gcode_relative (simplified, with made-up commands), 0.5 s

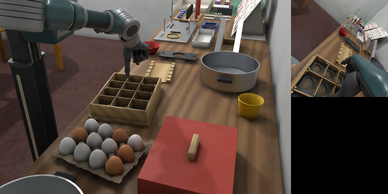R 399 -37 113, 0 0 -100, -2 100 0, 71, tips 15 -12 123, 15 105 124, 6 43 74, -10 40 66, -21 39 60. Base. Camera 747 -964 566, -27 82 -50, 95 31 0

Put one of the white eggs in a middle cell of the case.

G91 G1 X0.0 Y-0.1 Z0.0 A0.0 B0.0 C0.0 S70.6
M100 (base) 0.1 -53.6 0.0
